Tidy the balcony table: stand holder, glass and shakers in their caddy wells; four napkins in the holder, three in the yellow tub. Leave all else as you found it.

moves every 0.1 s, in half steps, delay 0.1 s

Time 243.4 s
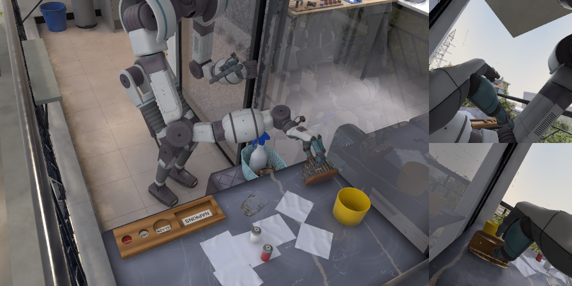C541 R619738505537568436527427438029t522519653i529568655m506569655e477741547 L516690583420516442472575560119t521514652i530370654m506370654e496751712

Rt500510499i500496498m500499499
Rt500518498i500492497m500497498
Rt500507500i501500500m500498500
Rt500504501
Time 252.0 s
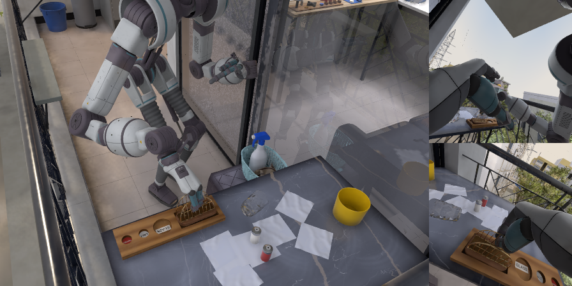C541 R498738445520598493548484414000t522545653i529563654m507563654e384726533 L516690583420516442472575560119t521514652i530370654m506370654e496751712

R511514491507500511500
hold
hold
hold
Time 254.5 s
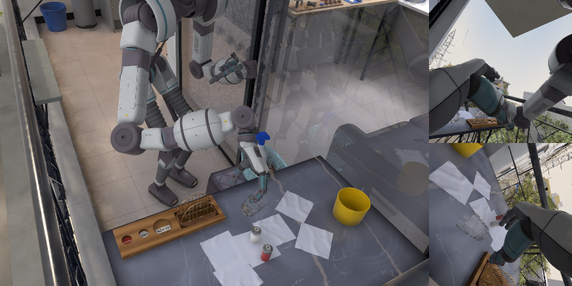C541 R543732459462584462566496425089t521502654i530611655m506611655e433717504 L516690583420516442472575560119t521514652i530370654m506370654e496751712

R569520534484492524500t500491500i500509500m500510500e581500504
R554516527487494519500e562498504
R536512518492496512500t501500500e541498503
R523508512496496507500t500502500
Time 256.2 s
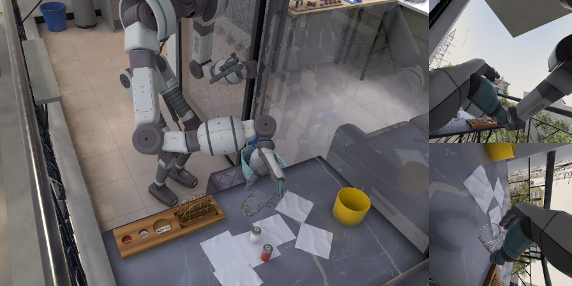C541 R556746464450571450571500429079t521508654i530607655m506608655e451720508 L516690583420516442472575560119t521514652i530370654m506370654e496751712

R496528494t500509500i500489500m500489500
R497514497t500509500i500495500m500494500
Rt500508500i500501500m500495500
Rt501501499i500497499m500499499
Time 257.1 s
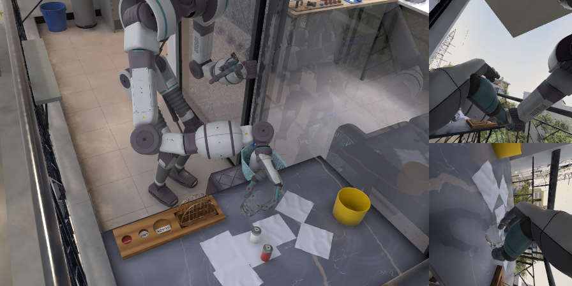C541 R555752463450571450571500430057t521517653i530595654m506594654e449722509 L516690583420516442472575560119t521514652i530370654m506370654e496751712

R500482500
R497458497502502494500t502525496i500482497e498486487
R487428494503508484500e489482482
R472404489506514475500
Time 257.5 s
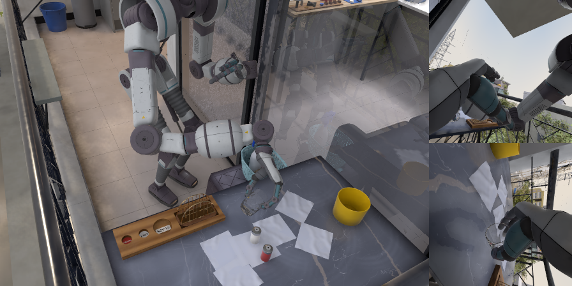C541 R555748463451571450571500430056t522517653i530595654m505593654e449721508 L517690583420516442472575560119t521514652i530370654m506370654e496751712

R456392487510520465500
R439392480510524459500
R425400473511526455500
R411416468511528455500e420496499
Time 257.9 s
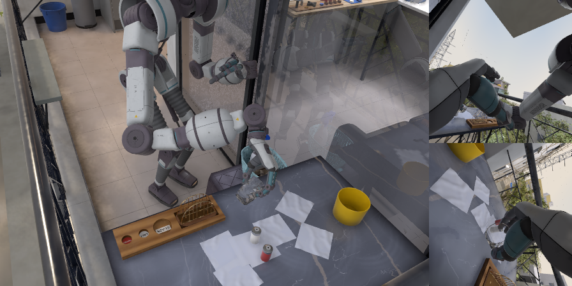C541 R545726460466586461558487420056t522517653i530595654m505593654e438719505 L517690583420516442472575560119t521514652i530370654m506370654e496751712

R400428465511528455500
R392442464510526457500
R388456463510524457500
R384466461510524459500t500525496
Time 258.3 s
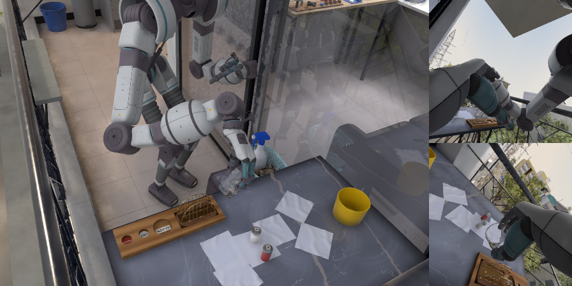C541 R529715454486595472540479411056t522517653i530595654m505593654e424719507 L517690583420516442472575560119t521514652i530370654m506370654e496751712

R382476461509524461500
R380484460508524463500
R380492462510524463500
R380498462510522463500
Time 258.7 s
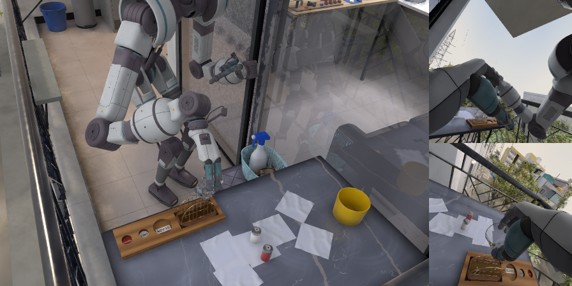C541 R507709447510597479518477404056t521517653i530595654m505593654e404723517 L516690583420516442472575560119t521514652i530370654m506370654e496751712

R380504460509522461500
R382514461510524459500
R384530463510528457500
R399554468511528455500
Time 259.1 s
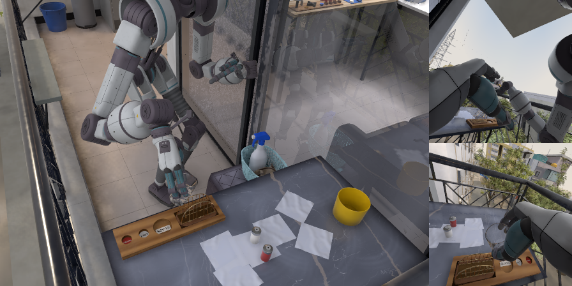C541 R484710439534592483498483402056t521517653i530595654m505593654e394732535 L516690583420516442472575560119t521514652i530370654m506370654e496751712

R423584477511528453500e521562619
R456602487510526459500e536558613
R480604496507522466500e545550599
R497584501504516476500e541536573
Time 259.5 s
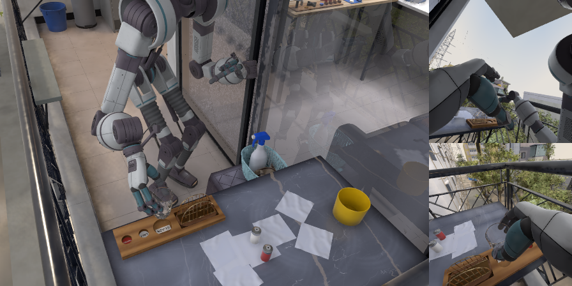C541 R468724434558579481476495403056t521517653i530595655m505593654e397743557 L516690583420516442472575560119t521514652i530370654m506370654e496751712

R504558501
R502532501
R500512500500500500500
hold
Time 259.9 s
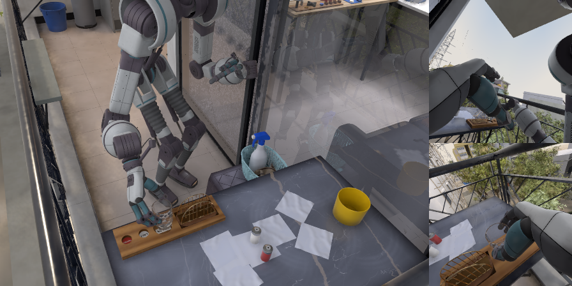C541 R468737434565573479469500405056t520517653i530595655m505593654e402748568 L517690583420516442472575560119t521514652i530370654m506370654e496751712

hold
hold
R500502500501500503500
R498508499503500505500
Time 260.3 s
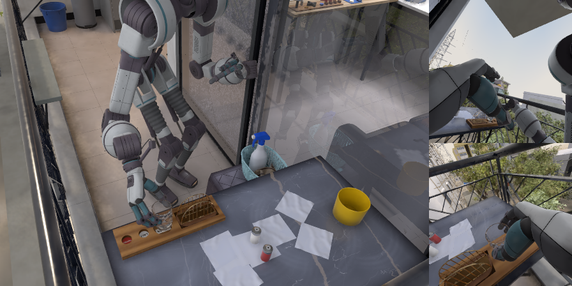C541 R468737434565573479469500405056t520517653i530595655m505593654e402748568 L516690583420516442472575560119t521514652i530370654m506370654e496751712

R498514499504500506500
R498518499506500506500
R500518500
R500518500
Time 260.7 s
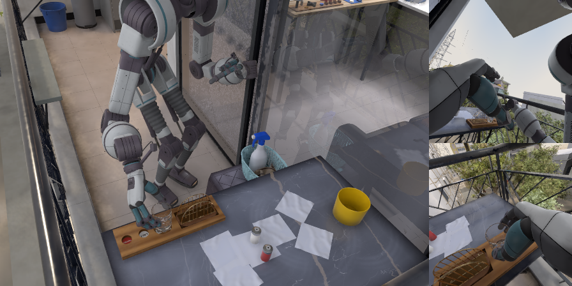C541 R467741434562576481469502405056t520517653i530595655m505593654e401748567 L516690583420516442472575560119t521514652i530370654m506370654e496751712

R499516502
R499512502
hold
hold
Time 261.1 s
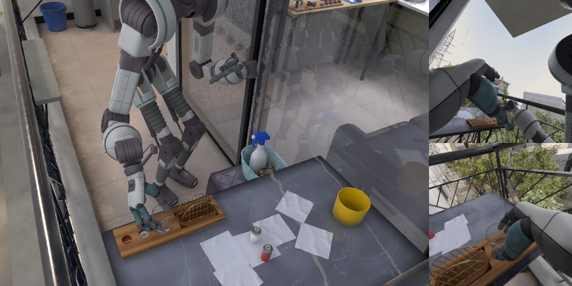C541 R468743434562576481469502405056t521517653i530595654m505593654e401748568 L516690583420516442472575560119t521514652i530370654m506370654e496751712

hold
Rt501513499i499491499m501496500
R500502500t500501500i500500501m500499500
Rt500499500i500501500m500501500
R498498499
R496490501t500499500i500500499m500501500
R491476501i500501500m500501500
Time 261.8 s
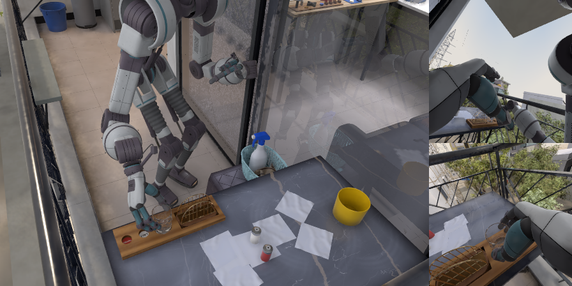C541 R467743434562576481469502405060t521515653i531596655m506595654e401748568 L516690583420516442472575560119t521514652i530370654m506370654e496751712

R485454506t500496500i500505500m500505500
R483434507t500493500i500510500m500510500
R485422506t501491500i499511500m500512500
R493422502t501491500i499510500m500512500
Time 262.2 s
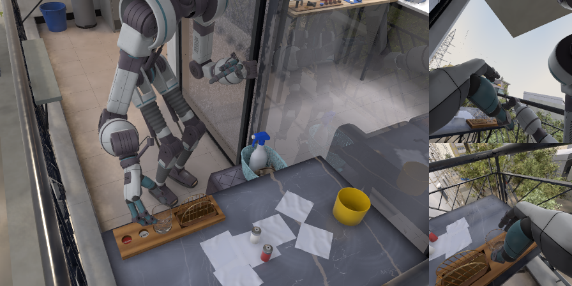C541 R464733435562576481469502405073t520509653i531604655m505602654e399747566 L516690583420516442472575560119t521514652i530370654m506370654e496751712

R500440500t501495500i500507500m500508500
R500460500i500504500
R500482500
hold
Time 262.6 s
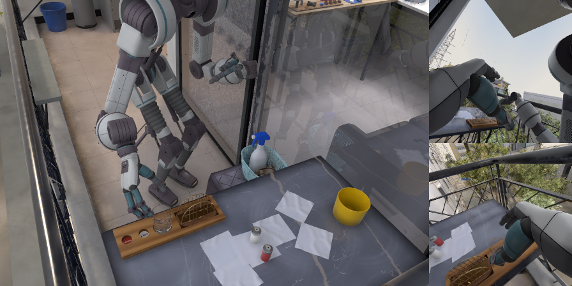C541 R464722435562576481469502405089t522503653i530613655m505612654e398744559 L516690583420516442472575560119t521514652i530370654m506370654e496751712

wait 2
Ri500501500m500499500
Rt500496500i498505500m500486498
Rt500490500i495511500m501458478
Rt500486499i493510499m502450455
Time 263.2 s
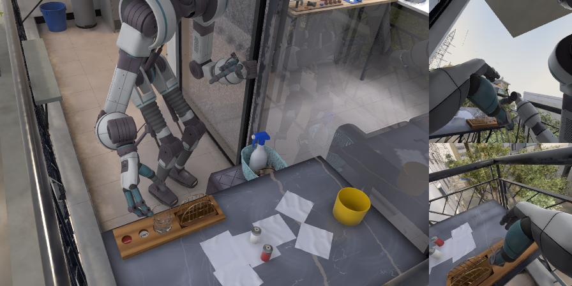C541 R464722435562576481469502405088t522500653i529617655m505602653e398744559 L516690583420516442472575560119t521514652i530370654m506370654e496751712

Rt500488498i494510498m503462450
Rm502484467
hold
Rm500499492
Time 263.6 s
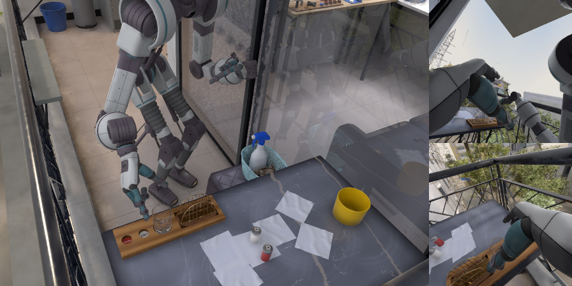C541 R464722435562576481469502405085t521487652i522629653m508555599e398744559 L516690583420516442472575560119t521514652i530370654m506370654e496751712

hold
hold
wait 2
R513498498t500507501i500499500
R531498496499498502500t500510501i500496501
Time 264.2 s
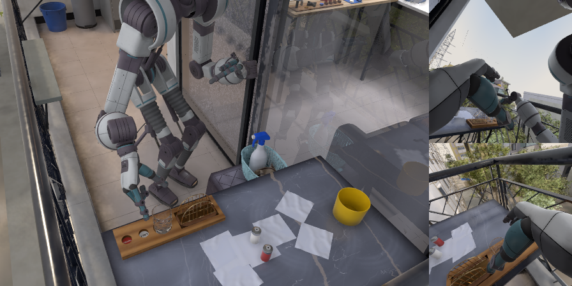C541 R464722435562576481469502405085t521486652i522629653m508554593e398744559 L516690583420516442472575560119t521514652i530370654m506370654e496751712

R562498491501494504500t500512501i500493501
R589500487500492506500t500511500i500491501
R616498482500490506500t500511501i500490501
R631500480501488509500t500507500i500490500
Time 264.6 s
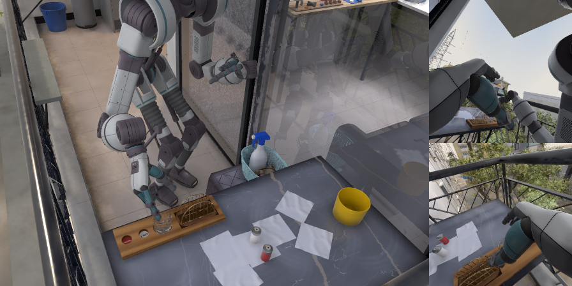C541 R475722434561578483472501404067t522500653i522621654m508554593e403744553 L516690583420516442472575560119t521514652i530370654m506370654e496751712

R637498480501488509500t500507500i500490500
R637502480501488509500t500501500i500499500
R639510481499488508500t500508500i500495501m500500498
R637516480499488508500t500501500i500497500m500500499
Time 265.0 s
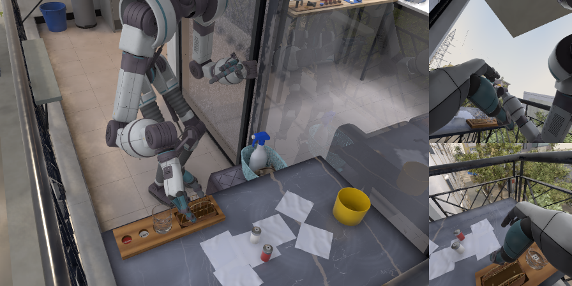C541 R501722430557581489480501402054t522508653i522610655m508554593e416742539 L516690583420516442472575560119t521514652i530370654m506370654e496751712

R635526482499488508500t500502500i500496500
R631534480500486506500i500497500m500500501e575482460
R615546484500488506500t500508500i500493500m500500499e565484471
R593552487500490506500t499500500i499500500m500500501
